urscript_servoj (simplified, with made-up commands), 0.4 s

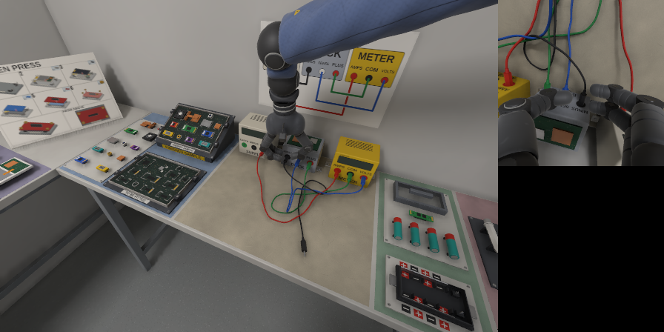R joints 122 -4 -115 97 -66 22 86, 694 202 71, 13 -9 -99, -22 97 -12, 25, tips 0 -24 159, 15 23 160, -15 23 160. Torso joints 564. Camera 132 41 528, 67 36 -65, 47 -88 0
servoj([2.1338, -0.0767, -2.0065, 1.6972, -1.1508, 0.3824, 1.5039])
rq_move(213)
set_thumb([0.000, -0.024, 0.159])
set_index([0.015, 0.023, 0.160])
set_middle([-0.015, 0.023, 0.160])
set_torso([0.564])

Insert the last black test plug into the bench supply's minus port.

servoj([2.1923, 0.1232, -2.0004, 2.0709, -0.9076, -0.0269, 1.1541])
rq_move(214)
set_thumb([0.000, -0.025, 0.159])
